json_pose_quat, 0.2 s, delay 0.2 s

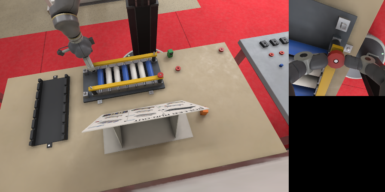R 436 -334 943, -2 -1 -100, -94 -33 2, 23, tips 0 -26 158, 30 95 176, 0 21 160, -30 94 177. Base. Camera 988 -84 1594, -44 2 -90, 11 99 -3
{"arm": {"position": [0.436, -0.334, 0.943], "rotation": [0.009, 0.817, -0.577, -0.007], "gripper": 0.023, "thumb": [0.000, -0.026, 0.158], "index": [0.030, 0.095, 0.176], "middle": [0.000, 0.021, 0.160], "ring": [-0.030, 0.094, 0.177]}, "base": [0.000, 0.000, 0.000]}

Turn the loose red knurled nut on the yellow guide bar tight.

{"arm": {"position": [0.437, -0.334, 0.942], "rotation": [0.008, 0.466, -0.885, -0.013], "gripper": 0.009, "thumb": [0.000, -0.021, 0.155], "middle": [0.000, 0.015, 0.157]}}
